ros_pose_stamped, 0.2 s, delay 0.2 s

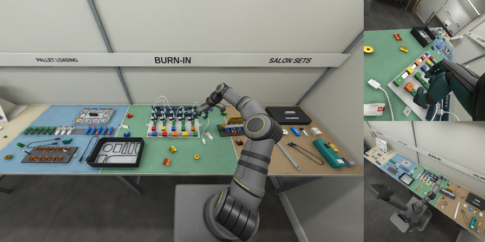R 541 43 141, -2 -1 -100, -6 100 -1, 17, tips 14 19 90, 14 60 91, 5 37 63. Base. Head 0 48. Camera 19 158 698, 67 0 -74, 0 -100 0
pose: {position: {x: 0.5407, y: 0.0428, z: 0.1408}, orientation: {x: 0.032, y: -0.999, z: 0.007, w: 0.011}}
gripper: {position: 0.0170}
thumb: {thumb_x: 0.0140, thumb_y: 0.0188, thumb_z: 0.0904}
index: {index_x: 0.0139, index_y: 0.0599, index_z: 0.0913}
middle: {middle_x: 0.0048, middle_y: 0.0367, middle_z: 0.0626}
base: {forward: 0.0000, left: 0.0000, turn_left: 0.000}
head: {pan: 0.000, tilt: 0.839}

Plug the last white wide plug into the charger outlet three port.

pose: {position: {x: 0.5112, y: 0.0265, z: 0.1217}, orientation: {x: 0.050, y: -0.984, z: 0.016, w: 0.171}}
gripper: {position: 0.0173}
thumb: {thumb_x: 0.0142, thumb_y: 0.0186, thumb_z: 0.0904}
index: {index_x: 0.0139, index_y: 0.0601, index_z: 0.0913}
middle: {middle_x: 0.0048, middle_y: 0.0367, middle_z: 0.0628}
base: {forward: 0.0000, left: -0.0001, turn_left: 0.000}
